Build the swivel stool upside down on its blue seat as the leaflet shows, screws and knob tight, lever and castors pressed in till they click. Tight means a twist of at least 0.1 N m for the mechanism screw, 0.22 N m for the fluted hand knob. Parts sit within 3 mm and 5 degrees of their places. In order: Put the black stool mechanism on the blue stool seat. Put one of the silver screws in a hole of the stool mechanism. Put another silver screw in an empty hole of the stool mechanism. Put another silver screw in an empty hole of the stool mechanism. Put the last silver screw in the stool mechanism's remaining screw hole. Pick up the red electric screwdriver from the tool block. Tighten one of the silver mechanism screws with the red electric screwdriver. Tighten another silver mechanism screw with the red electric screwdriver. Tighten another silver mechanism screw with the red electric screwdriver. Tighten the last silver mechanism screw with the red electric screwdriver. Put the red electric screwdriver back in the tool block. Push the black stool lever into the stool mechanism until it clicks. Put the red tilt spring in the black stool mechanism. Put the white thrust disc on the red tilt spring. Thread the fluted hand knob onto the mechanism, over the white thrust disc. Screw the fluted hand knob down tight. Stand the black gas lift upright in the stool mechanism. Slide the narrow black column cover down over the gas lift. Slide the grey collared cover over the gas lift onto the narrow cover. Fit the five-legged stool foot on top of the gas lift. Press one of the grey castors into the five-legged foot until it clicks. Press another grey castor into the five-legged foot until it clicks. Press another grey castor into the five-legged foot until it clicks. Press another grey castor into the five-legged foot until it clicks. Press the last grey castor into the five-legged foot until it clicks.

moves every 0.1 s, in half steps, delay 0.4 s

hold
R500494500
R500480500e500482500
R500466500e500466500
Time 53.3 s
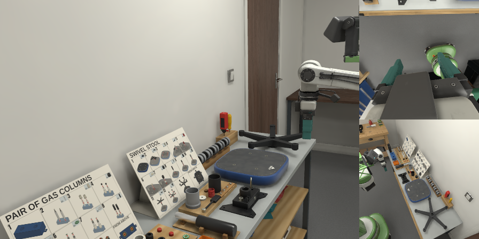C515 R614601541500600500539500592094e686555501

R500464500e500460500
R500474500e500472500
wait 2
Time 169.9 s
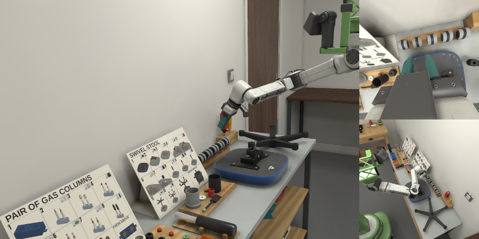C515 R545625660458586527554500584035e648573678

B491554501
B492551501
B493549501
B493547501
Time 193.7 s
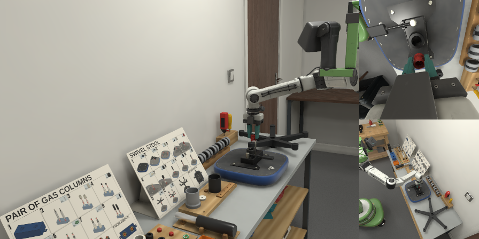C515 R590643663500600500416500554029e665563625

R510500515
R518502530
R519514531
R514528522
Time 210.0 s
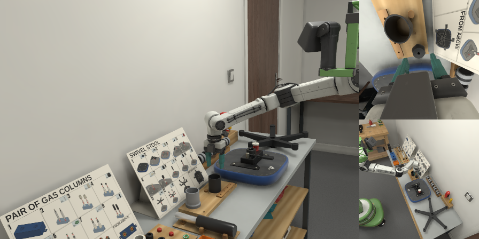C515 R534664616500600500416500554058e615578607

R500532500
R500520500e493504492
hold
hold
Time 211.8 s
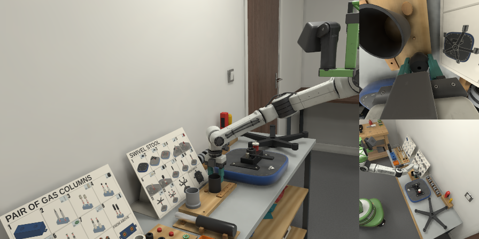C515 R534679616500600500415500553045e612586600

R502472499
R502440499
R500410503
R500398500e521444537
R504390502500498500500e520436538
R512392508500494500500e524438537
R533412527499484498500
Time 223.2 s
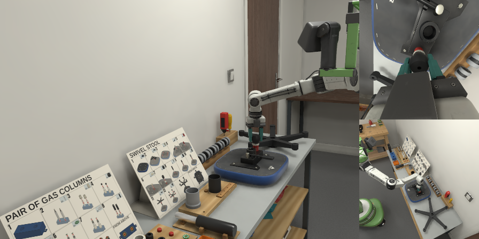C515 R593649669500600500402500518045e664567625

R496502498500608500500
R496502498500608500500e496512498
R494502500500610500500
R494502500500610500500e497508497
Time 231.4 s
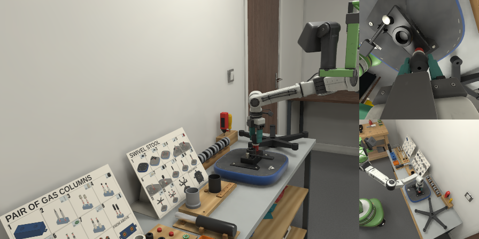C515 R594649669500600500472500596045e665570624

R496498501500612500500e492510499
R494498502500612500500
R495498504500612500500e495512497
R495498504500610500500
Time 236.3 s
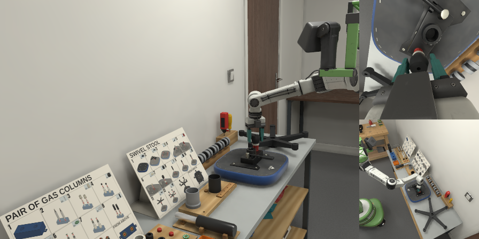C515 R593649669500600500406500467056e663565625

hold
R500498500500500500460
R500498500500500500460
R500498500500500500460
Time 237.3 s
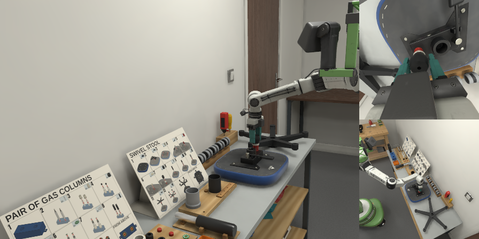C515 R593649669500600500433500426046e663564625

R500500500500546500500
R500500500500586500500e502504499
R500500500500606500500
R499500498500610500500
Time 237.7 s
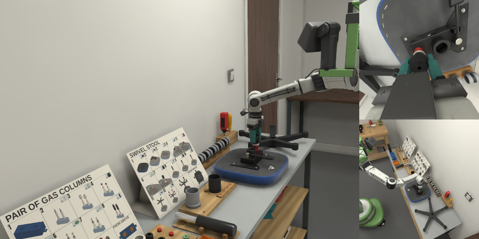C515 R593649669500600500431500427045e663564625

R499500498500610500500e502506499
R499500498500610500500
R499500498500610500500
R497500500500610500500e500508497
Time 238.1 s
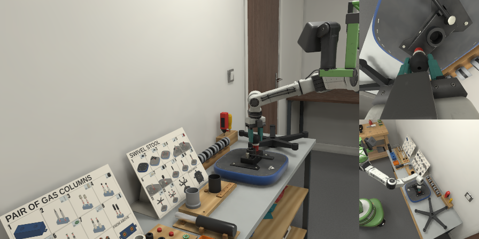C515 R593649669500600500401500488045e663566625

R497500500500610500500
R497500500500610500500e499506498
R497500500500610500500
R497500500500612500500
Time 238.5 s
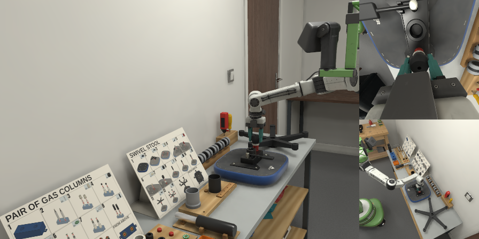C515 R593649669500600500423500563045e664568625

R497500500500612500500e499510498
R496500501500610500500
R496500501500610500500
R496498501500610500500e497512497
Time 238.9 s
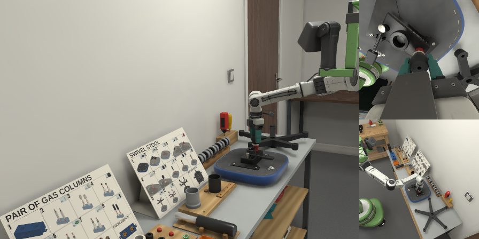C515 R594649669500600500492500600045e664570624

R496498501500610500500
R497498503500610500500e497510497
R497498503500610500500
R497498503500610500500
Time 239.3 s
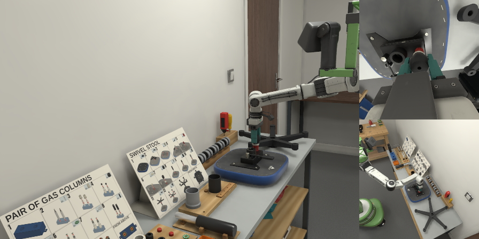C515 R594649668500600500567500575045e665573623

R497498503500612500500e495514497
R497498503500612500500
R498498501500610500500
R498498501500610500500e493518495
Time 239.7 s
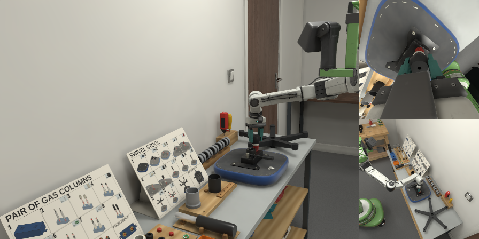C515 R593649668500600500600500504045e665576622

R500498503500610500500
R500498503500602500500e492514497
R498498501500566500500
R498498501500526500500
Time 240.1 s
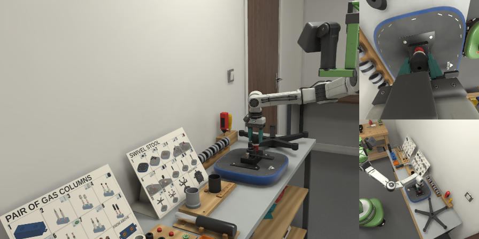C515 R593649668500600500572500431045e665580621

hold
hold
R501498502500500500511
hold
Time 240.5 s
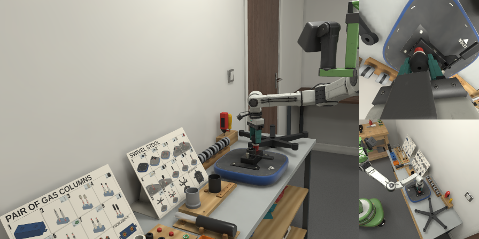C515 R593650669500600500530500405045e664582620

hold
R500498500
R499500498499492498500
R499500498500454500500
R500500500500414500500e502482506
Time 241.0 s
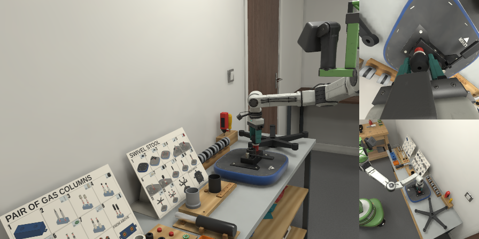C515 R593649669500600500530500405056e664582620

R501498502500394500500
R500498500500390500500e502476509
R500500497500390500500
R500498500500390500500
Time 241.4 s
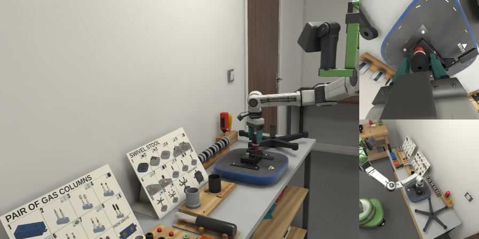C515 R593650669500600500558500419056e664580621

R500500500500390500500e500482506
R500498500500390500500
R502498499500388500500
R502500499499388498500e498482504
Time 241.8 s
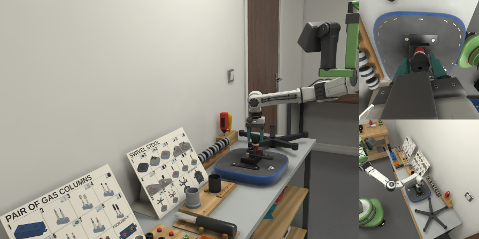C515 R593649669500600500599500485056e664577622

R500500500500390500500
R498498501500390500500
R500500500500390500500e500484503
R500498500500390500500
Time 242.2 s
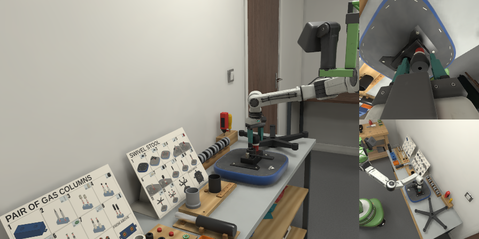C515 R593650669500600500579500562056e664573623

R500498500500390500500
R502500499500390500500e500488503
R501500502500390500500
R500498500500390500500
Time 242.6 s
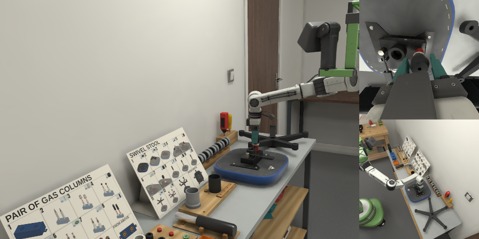C515 R593649669500600500511500599056e664570624

R502500499500390500500e497490503
R502498499500390500500
R500498500500390500500
R500500500500390500500e497490503
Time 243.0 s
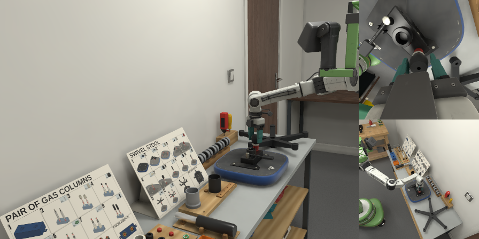C515 R593649669500600500436500577056e663568624

R500500500500390500500
R500498500500388500500
R500498500500388500500e498492501
R500498500500398500500
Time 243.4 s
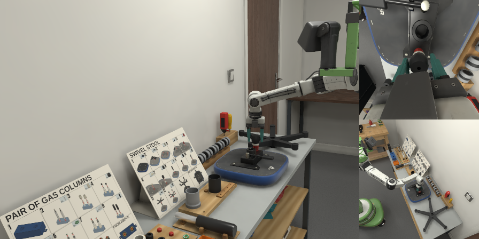C515 R593650669500600500400500507056e663566625

R500500500498436501500
R500500500498474501500
hold
R500498500500500500460
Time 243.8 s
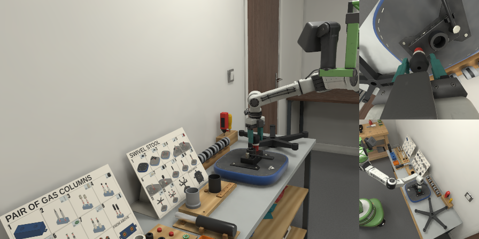C515 R593649669500600500429500430056e663565625

R500500500500502500460
R500500500500502500460
hold
R500500497500500500460
R502500499500500500460
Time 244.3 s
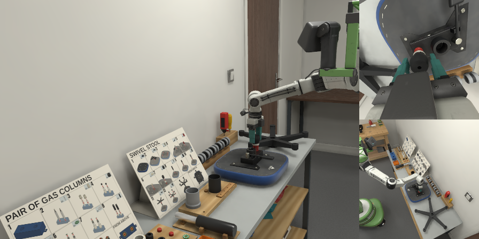C515 R593649669500600500433500426056e663565625

R502500499500506500490
R502500499500544500490e503496500
R502500499500586500490
R502500499500606500500
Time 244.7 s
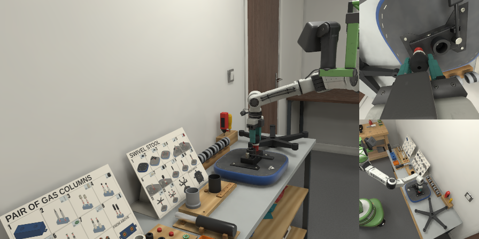C515 R593649669500600500432500426046e663565625

R500498497500610500500e504506499
R499498498500612500500
R499498498500612500500e502504499
R499498498500612500500
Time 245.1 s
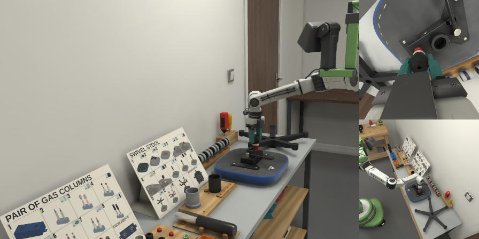C515 R593649669500600500409500459045e663566625

R499498498499612498500
R499498498499612498500e499504498
R496498498499612498500
R496498498499612498500
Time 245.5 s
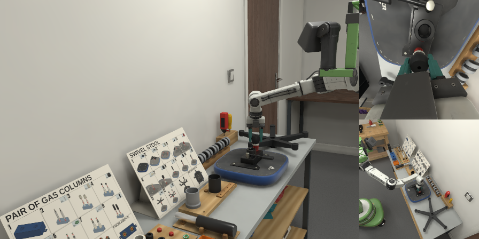C515 R593649669500600500411500546045e664567625

R496498498499610498500e493510498
R494498500499610498500
R496498501500612500500e496506498
R496498501500612500500
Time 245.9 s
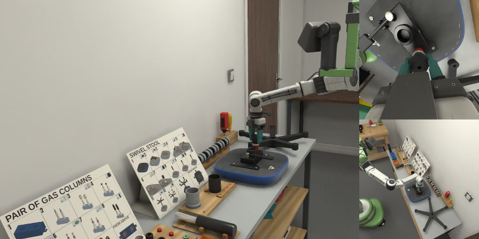C515 R594649669500600500463500593045e665569624

R496498501500612500500
R494498502500612500500e496514495
R494498502500610500500
R495498504500610500500e496512495
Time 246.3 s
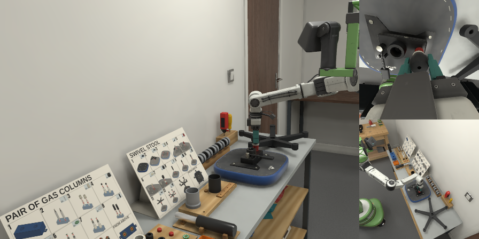C515 R594650668500600500541500591045e665571624

R495498504500612500500
R497498503500612500500e496514495
R498498504500612500500
R498498504500612500500e496514495
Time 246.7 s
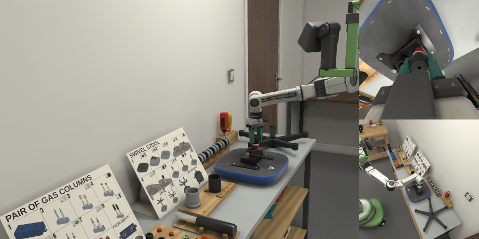C515 R594650668500600500594500534045e665575623

R498498504500612500500
R500498503500612500500e498516494
R500498503500604500500
R500498503500568500500
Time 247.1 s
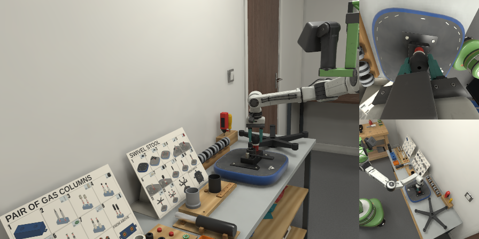C515 R593650668500600500590500456045e664578622

hold
hold
hold
R501498502500500500511
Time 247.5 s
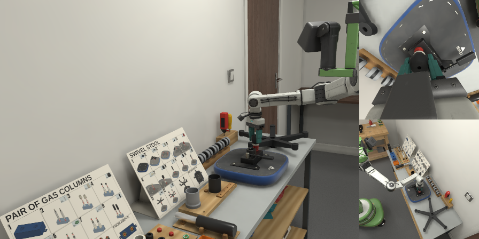C515 R593650668500600500532500405045e664582620

hold
hold
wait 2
R500498500
R500498500500476500500
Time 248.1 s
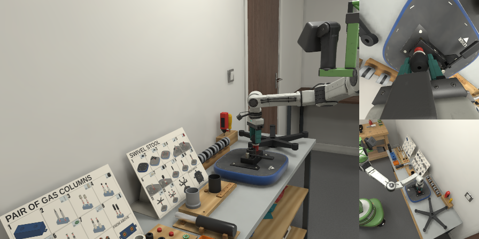C515 R593650669500600500530500405045e664582620

R500498500500434500500e501482507
R500498500500402500500
R500498500500390500500e501478507
R500500497500390500500
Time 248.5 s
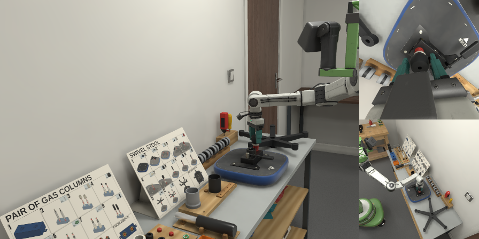C515 R593649669500600500536500407056e664582621

R500500500500390500500e500482506
R500500500500390500500
R500498500500390500500e500480506
R502500499500390500500
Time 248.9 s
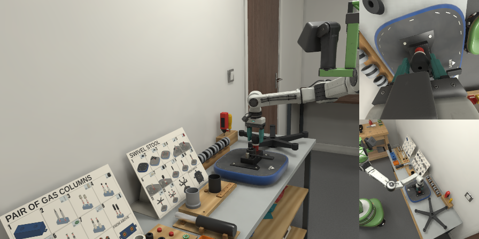C515 R593649669500600500590500456056e664577622

R500498500500390500500
R500498500500388500500e497486505
R500498500500388500500
R500500500500390500500e498484504
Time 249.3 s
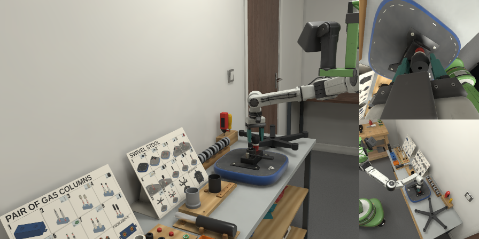C515 R593649669500600500594500535056e664574623

R500500500500390500500
R500498500500390500500e498484504
R502500499500390500500
R500498500500390500500
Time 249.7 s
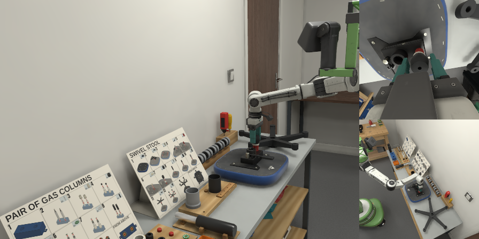C515 R593650669500600500540500592056e664571624

R500498500500390500500e497488503
R500500500500390500500
R502500499500390500500
R500500500500390500500e498490501
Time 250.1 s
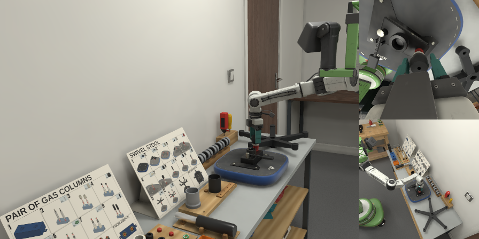C515 R593649669500600500461500592056e664569624

R500498500500390500500
R500498500500390500500
R502500499500390500500e497494503
R500500500500390500500
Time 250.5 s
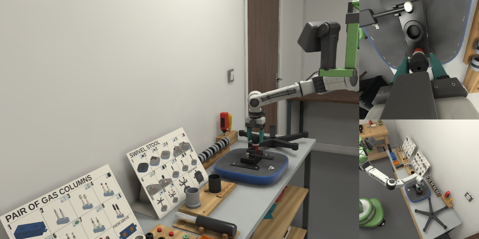C515 R593650669500600500407500536056e663567625

R500498500500388500500e498490501
R500500500500412500500
R500498500500456500500
hold
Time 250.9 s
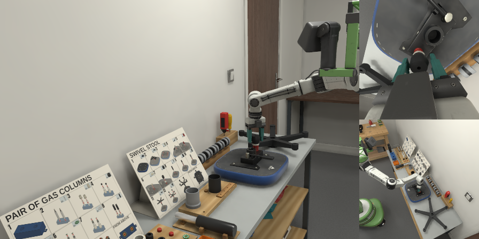C515 R593649669500600500409500458056e663565625

hold
R500500500500502500460
R500500500500500500460
R500500500500500500460
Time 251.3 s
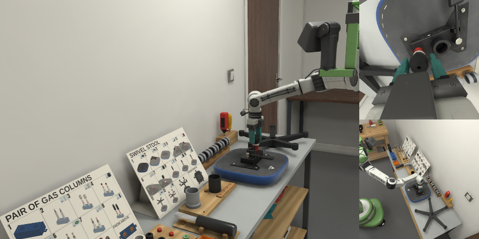C515 R593649669500600500433500426056e663565625

hold
R502498499500500500460
R502498499500500500490
R502498499500524500490
R502498499500568500490e504498499
R500498500500600500500
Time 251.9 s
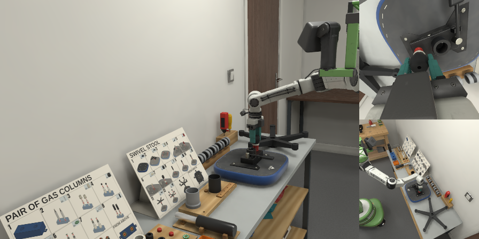C515 R593649669500600500433500426046e662565625

R499498498500610500500
R499498498500612500500e502504499
R499498498500612500500
R499498498500610500500
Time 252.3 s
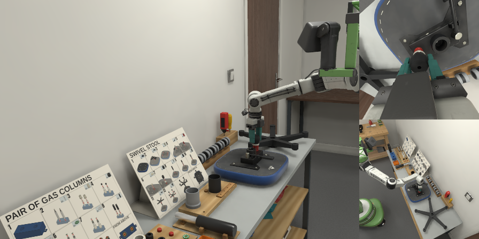C515 R593649669500600500413500450045e663565625

R499498498500610500500e502506499
R499498498500612500500
R497498500500612500500
R496498498500612500500e497508500
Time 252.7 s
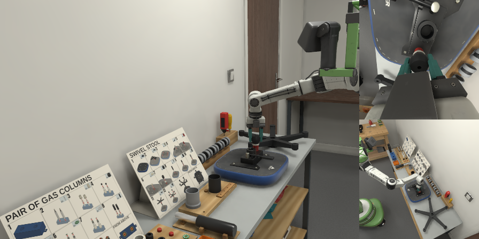C515 R593650669500600500404500529045e663567625

R496498498500610500500
R494498500500610500500
R496498501500612500500e496508498
R496498501500612500500
